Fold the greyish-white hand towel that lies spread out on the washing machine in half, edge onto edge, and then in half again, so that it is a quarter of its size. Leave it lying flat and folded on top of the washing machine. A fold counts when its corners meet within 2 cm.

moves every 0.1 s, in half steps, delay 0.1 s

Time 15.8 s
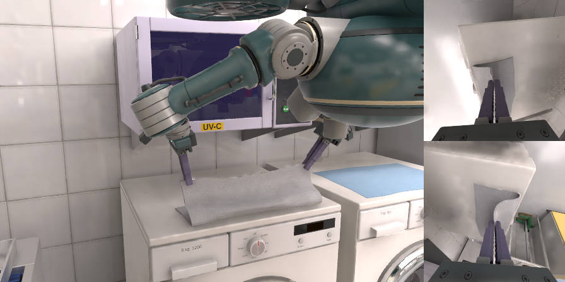C511 R570575512443582497536522409003e654512491 L483575478514594530464477590002e476517404

R485572565523502506500 L475570561518500510500
R488566553515502503500 L479564549512500508500
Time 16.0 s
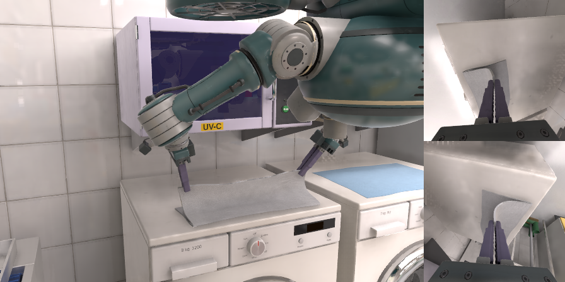C511 R568582519441581503535529411003e651516491 L481582484512592537465469589002e479522406

R490558539511502502500 L483556539508498506500
R489540524 L494538527507498505500
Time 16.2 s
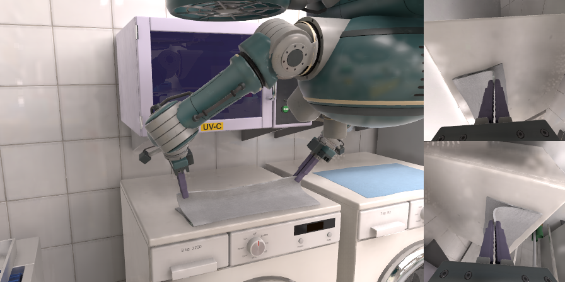C511 R567588523440580507535533412003e647519491 L480588489511591540465466588002e481525410

R486526510 L504524519505500506500
R488512504 L508512510504500505500
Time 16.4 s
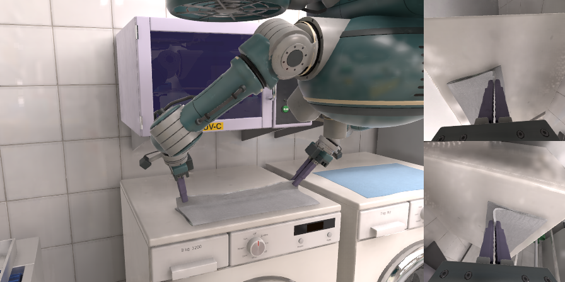C511 R565591525440579508534535413003e644521491 L479591492510591541465464587002e483528413

R493506500
hold
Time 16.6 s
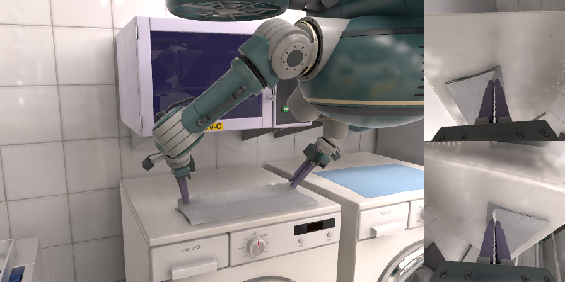C511 R564592525440580508534535413003e642522491 L480592492508590542466463586002e484528413

hold
hold
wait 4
